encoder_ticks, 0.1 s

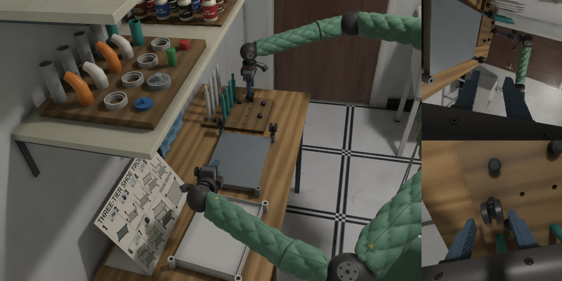R joints 68 50 -78 73 78 -80 23, 900 -469 109, 0 0 -100, -1 100 0, 48. L joints 50 52 -54 84 -42 63 8, 846 269 252, 5 -96 -28, 1 -28 96, 35. Torso joints 780. Base. Camera 446 1259 1298, 29 -70 -65, -95 -30 -10
2820,2612,1157,2884,2931,1134,2309,48,2617,2637,1429,3008,1573,2767,2135,35,780,0,0,2048

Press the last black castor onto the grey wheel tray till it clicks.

2809,2606,1157,2873,2926,1145,2306,48,2618,2637,1429,3007,1573,2767,2135,35,780,0,0,2048
